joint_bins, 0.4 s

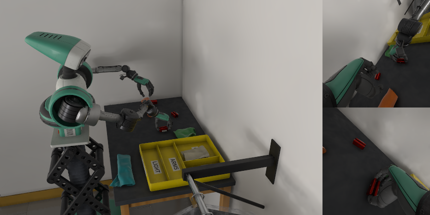R joints 64 -9 -92 57 27 -61 73, 518 174 23, 3 1 -100, 99 17 3, 51, tips 15 13 124, 21 80 125, 4 79 125, -13 74 122, -27 76 109. L joints -27 71 26 113 96 -45 -30, 445 356 184, 21 -14 -97, -80 54 -26, 34, tips 15 -22 124, 21 -71 125, 4 -72 125, -13 -72 122, -28 -74 109. Torso joints 346. Base. Camera 190 -1494 1069, 17 87 -47, 98 -20 -3

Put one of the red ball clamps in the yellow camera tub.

138 143 137 157 134 110 124 97 128 129 128 128 127 128 128 127 128 128 127 128 128 127 128 128 128 128 128 128 128 128 92 128 128 128 128 128 128 128 128 128 128 128 128 128 128 128 128 128 128 128
